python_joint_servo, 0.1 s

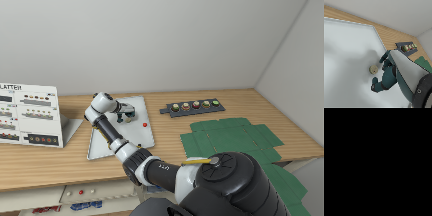R joints 41 -4 69 -41 -102 75, 566 -304 36, 0 0 -100, 10 -99 0, 34, tips 15 13 110, 15 80 110, 6 44 74, -10 40 66, -21 39 59. Torso joints 338. Base. Head -46 40. Camera 72 -65 586, 50 -55 -67, -72 -69 3
arm.servo_j([0.721, -0.066, 1.212, -0.714, -1.775, 1.315])
arm.gripper.move(0.034)
arm.move_thumb(0.015, 0.013, 0.110)
arm.move_index(0.015, 0.080, 0.110)
arm.move_middle(0.006, 0.044, 0.074)
arm.move_ring(-0.010, 0.040, 0.066)
arm.move_little(-0.021, 0.039, 0.059)
torso.move(0.338)
base.move(0.000, 0.000, 0.000)
head.move(-0.809, 0.701)

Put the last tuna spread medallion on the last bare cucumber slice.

arm.servo_j([0.712, -0.061, 1.198, -0.707, -1.756, 1.329])
arm.gripper.move(0.029)
arm.move_thumb(0.016, 0.018, 0.107)
arm.move_index(0.016, 0.075, 0.108)
arm.move_little(-0.021, 0.039, 0.060)
